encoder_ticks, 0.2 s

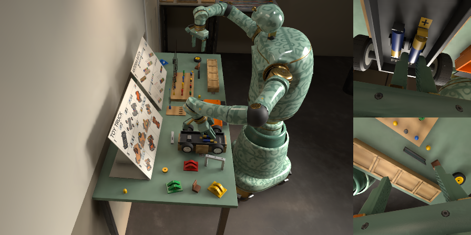R joints 123 50 -93 108 -116 121 -30, 483 -235 222, 1 -1 -100, 73 -68 1, 71. L joints 114 68 -115 101 152 -125 77, 389 392 69, -50 -1 -86, 3 -100 0, 13. Torso joints 230. Base. Camera 486 1338 1017, 6 -75 -66, -100 -8 0
3450,2618,988,3277,732,3423,1711,71,3343,2817,745,3201,3776,626,2929,13,230,0,0,2048

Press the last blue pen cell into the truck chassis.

3450,2618,988,3277,732,3423,1711,71,3338,2818,746,3202,3770,631,2926,10,230,0,0,2048
